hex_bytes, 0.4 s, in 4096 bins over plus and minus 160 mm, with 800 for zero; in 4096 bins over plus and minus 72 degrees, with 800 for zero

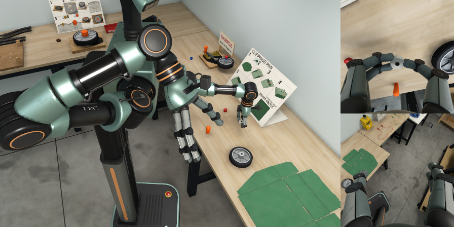R 79 464 382, 49 73 -47, -52 -19 -83, 126, tips 0 -75 146, 12 74 147, -12 74 147. L 393 1093 998, 0 100 0, -1 0 -100, 18, tips 0 20 129, 12 -14 130, -12 -16 131. Base. Camera 2032, 0 71 70, 100 0 0

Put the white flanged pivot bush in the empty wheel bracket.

8067DE7F480080080000080080080080080080080080080080A7ED80A800800800F9F8008008008008008008008008007F49E293B
